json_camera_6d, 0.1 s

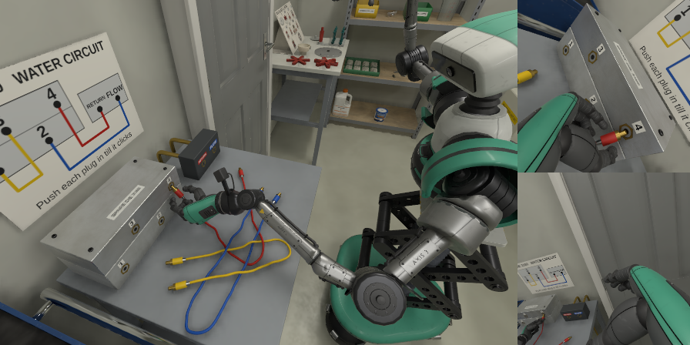R 289 -539 768, -55 83 -11, -82 -50 28, 96, tips 15 -12 123, 21 106 124, 4 106 125, -13 107 122, -28 104 102. L -220 63 705, -66 -33 67, 66 -69 31, 16, tips 15 -25 124, 15 -68 125, 7 -44 75, -10 -41 66, -21 -39 60. Base. Camera 603, -1 -73 -68
{"right": {"position": [0.289, -0.539, 0.768], "rotation": [-0.178, -0.247, -0.952, -0.817, -0.502, 0.283], "gripper": 0.096, "thumb": [0.015, -0.012, 0.123], "index": [0.021, 0.106, 0.124], "middle": [0.004, 0.106, 0.125], "ring": [-0.013, 0.107, 0.122], "little": [-0.028, 0.104, 0.102]}, "left": {"position": [-0.220, 0.063, 0.705], "rotation": [-0.361, -0.646, -0.672, 0.657, -0.688, 0.309], "gripper": 0.016, "thumb": [0.015, -0.025, 0.124], "index": [0.015, -0.068, 0.125], "middle": [0.007, -0.044, 0.075], "ring": [-0.010, -0.041, 0.066], "little": [-0.021, -0.039, 0.060]}, "base": [0.000, 0.000, 0.000]}

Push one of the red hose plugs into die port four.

{"right": {"position": [0.290, -0.539, 0.768], "rotation": [-0.178, -0.248, -0.952, -0.817, -0.502, 0.283], "gripper": 0.096, "thumb": [0.015, -0.012, 0.123], "index": [0.021, 0.106, 0.124], "middle": [0.004, 0.106, 0.125], "ring": [-0.013, 0.107, 0.122], "little": [-0.028, 0.104, 0.102]}, "left": {"position": [-0.219, 0.064, 0.707], "rotation": [-0.361, -0.646, -0.672, 0.657, -0.688, 0.309], "gripper": 0.010, "thumb": [0.015, -0.029, 0.124], "index": [0.014, -0.065, 0.125], "middle": [0.007, -0.044, 0.075], "ring": [-0.010, -0.041, 0.066], "little": [-0.021, -0.039, 0.060]}, "base": [0.000, 0.000, 0.000]}
